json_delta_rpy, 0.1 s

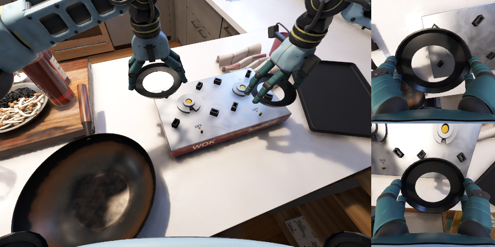R 471 -240 199, 3 3 -100, 40 -92 -1, 112, tips 18 -66 131, 19 64 131, -19 66 131, -19 -66 131. L 503 75 201, 2 -2 -100, 16 -99 3, 112, tips 19 73 126, 19 -73 126, -19 -73 126, -19 73 126. Base. Head 0 55. Camera 127 -5 523, 57 0 -82, 0 -100 0

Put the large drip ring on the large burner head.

{"right": {"grip": 0.89}, "left": {"ring": {"ring_x": 0.0, "ring_y": 1.0, "ring_z": 0.0}}, "base": {"forward": 0.6, "left": -2.1, "turn_left": -0.2}}
